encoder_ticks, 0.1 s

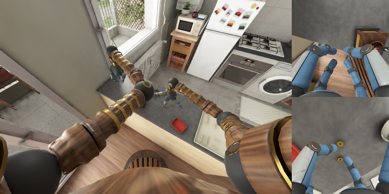R joints 56 47 -94 95 47 -90 75, 636 -241 989, 0 0 -100, 82 -57 0, 33, tips 0 -26 179, 145 0 158, 0 26 179, -146 0 157. L joints -42 68 82 80 -67 -93 85, 786 202 1173, 1 0 -100, 51 -86 0, 33, tips 0 26 179, 27 0 179, 0 -27 179, -27 0 179. Torso joints 633. Base. Camera 111 -6 1865, 56 -2 -83, -4 -100 0
2681,2583,976,3125,2581,1025,2906,33,0,-26,179,145,0,158,0,26,179,-146,0,157,1574,2825,2979,2953,1289,989,3018,33,0,26,179,27,0,179,0,-27,179,-27,0,179,633,0,0,2048

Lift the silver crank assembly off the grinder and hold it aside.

2682,2582,976,3124,2581,1026,2905,34,0,-26,179,146,0,158,0,27,179,-146,0,157,1513,2811,2988,2986,1296,982,3045,33,0,27,179,27,0,178,0,-27,178,-27,0,179,633,0,0,2048
